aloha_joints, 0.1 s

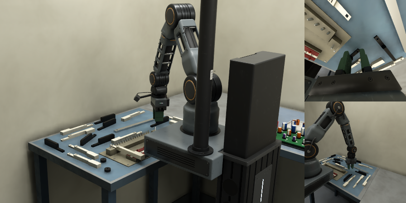R joints 21 30 128 1 23 103, 386 -126 73, 0 0 -100, 82 -58 0, 26. Torso joints 589. Base. Camera -815 1280 735, 63 -72 -30, -75 -67 2
[0.371, 0.516, 2.230, 0.013, 0.394, 1.801, 0.27, 0.589, 0.000, 0.000, 0.000]

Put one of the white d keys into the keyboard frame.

[0.533, 0.527, 2.212, 0.012, 0.400, 1.999, 0.27, 0.589, 0.000, 0.000, 0.000]
